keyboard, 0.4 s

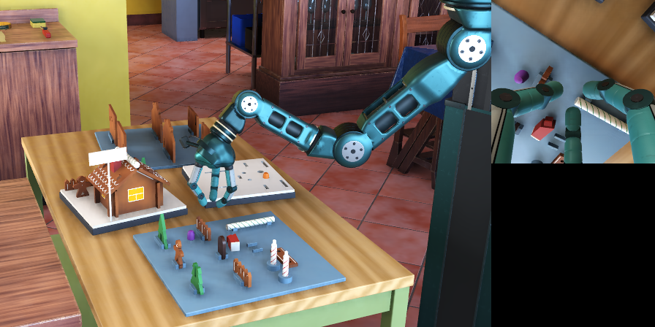R -63 702 1573, -6 100 0, 89 6 45, 26, tips 0 -21 152, 18 11 152, -19 11 152. Base. Camera 783, 1 36 93, 100 -2 0

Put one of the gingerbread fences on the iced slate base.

> a17 f7 s34 k1 e2 x1
